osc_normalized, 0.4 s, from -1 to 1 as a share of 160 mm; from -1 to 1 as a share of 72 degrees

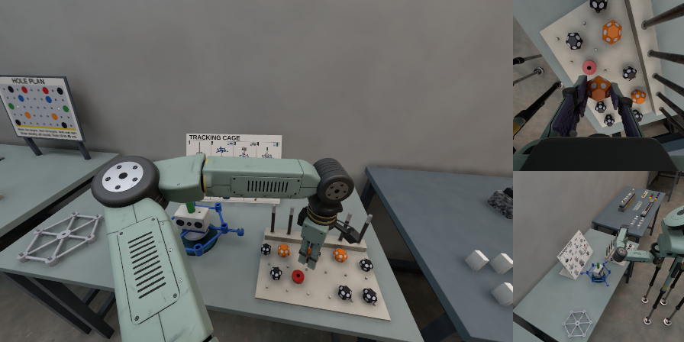R 501 -239 112, 0 0 -100, 66 -75 0, 37. Base. Camera 242 -22 581, 81 -21 -55, -25 -97 0

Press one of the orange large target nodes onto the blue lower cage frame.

[0.439, 0.381, 0.183, -0.002, 0.002, -0.088, 1.00, 0.000, 0.000, 0.000]
